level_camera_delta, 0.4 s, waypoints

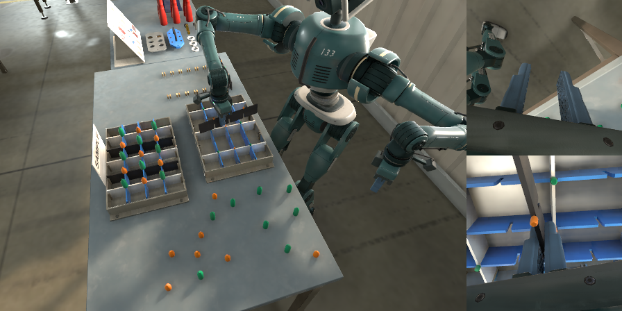R -47 793 851, 3 100 2, -44 0 90, 4. L 442 723 498, -1 100 0, -58 0 -81, 32. Base. Camera 898, 0 76 65, 100 0 0

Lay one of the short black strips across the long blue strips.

R504509448500518500496 L500500500500500500500
